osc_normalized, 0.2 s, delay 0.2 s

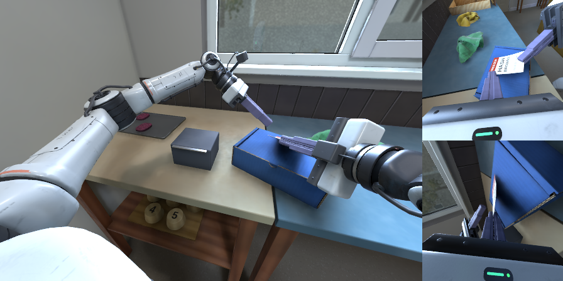R 527 68 139, 65 68 -35, -52 5 -85, 0. L 611 145 143, 22 -76 -62, -96 -28 0, 0. Base. Head 34 33. Camera 144 50 350, 69 48 -54, 57 -82 0

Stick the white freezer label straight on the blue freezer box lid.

[0.002, -0.002, -0.058, 0.011, 0.042, 0.000, 1.00, 0.029, -0.188, -0.075, 0.000, 0.000, 0.000, 0.99, 0.000, 0.000, 0.000, 0.000, 0.000]
